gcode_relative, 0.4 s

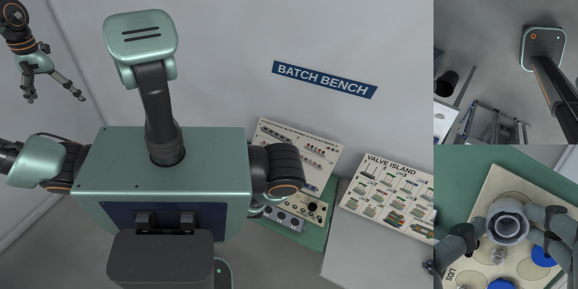R 456 -192 835, 0 0 -100, 100 4 0, 32, tips 0 -25 145, 12 24 146, -12 24 146. L 339 393 1446, 0 0 -100, 0 -100 0, 126, tips 0 75 145, 12 -74 147, -12 -74 147. Base. Camera -235 -92 1882, 66 0 -75, 0 -100 1

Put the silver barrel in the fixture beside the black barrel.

T1 G91 G1 X-3.7 Y-3.4 Z35.4 A0.0 B0.0 C0.0 S16.8
T1 M100 (index) 0.0 -1.1 -0.1
T1 M100 (middle) 0.0 -2.0 -0.1
